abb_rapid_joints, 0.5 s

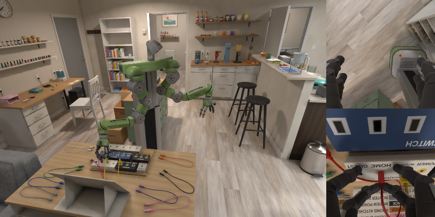R joints 90 -29 51 82 52 -100 -101, 173 -602 855, 36 -34 -87, 72 69 3, 56, tips 18 -41 147, 18 31 150, -18 10 145, -18 -8 144. L joints 34 -40 95 62 71 -160 127, 362 386 982, 0 0 -100, 0 -100 0, 126, tips 18 74 147, 18 -74 147, -18 -74 147, -18 74 147. Torso joints 736. Base. Camera 1344 -870 1775, -73 54 -43, 61 79 -4
T_ROB_R: MoveAbsJ [89.8,-29.2,51.1,82.3,52.1,-99.8,-100.7], vmax, fine, tool0;
T_ROB_R: g_MoveTo 56.2;
T_ROB_R: Set_thumb [18.4,-41.1,146.6];
T_ROB_R: Set_index [18.4,31.1,150.2];
T_ROB_R: Set_middle [-18.4,10.1,144.7];
T_ROB_R: Set_ring [-18.4,-7.7,143.8];
T_ROB_L: MoveAbsJ [33.7,-40.2,95.3,61.9,70.9,-160.3,127.1], vmax, fine, tool0;
T_ROB_L: g_MoveTo 126.1;
T_ROB_L: Set_thumb [18.4,74.0,146.6];
T_ROB_L: Set_index [18.4,-74.1,146.5];
T_ROB_L: Set_middle [-18.4,-74.1,146.5];
T_ROB_L: Set_ring [-18.4,74.1,146.5];
Set_torso [735.7];
Set_base [0.0,0.0,0.0];

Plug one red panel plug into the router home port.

T_ROB_R: MoveAbsJ [89.5,-28.9,51.2,81.7,51.8,-100.5,-100.1], vmax, fine, tool0;
T_ROB_R: g_MoveTo 94.3;
T_ROB_R: Set_thumb [18.4,-59.6,147.1];
T_ROB_R: Set_index [18.4,55.6,147.7];
T_ROB_R: Set_middle [-18.4,22.5,143.4];
T_ROB_R: Set_ring [-18.4,-20.7,142.0];
T_ROB_L: MoveAbsJ [33.7,-40.2,95.4,61.9,70.9,-160.4,127.2], vmax, fine, tool0;
